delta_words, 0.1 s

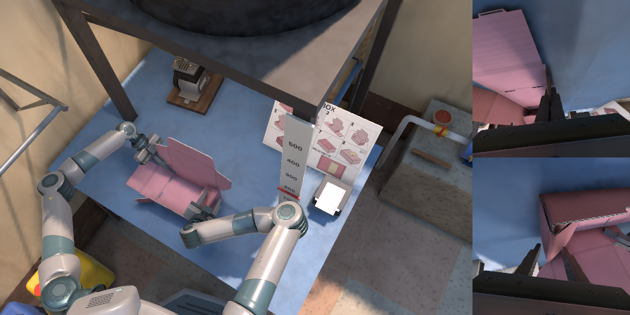R -198 1481 554, 16 64 76, -81 -36 47, 54. L -370 1519 699, 61 71 -36, 51 0 86, 3. Base. Camera 1548, -6 89 44, 100 7 0

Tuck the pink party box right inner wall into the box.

R right 4 down 17 away 5 tipnear 1 cw 2 tipright 12 close 1 L right 1 down 6 near 2 cw 1 close 3 B500500500
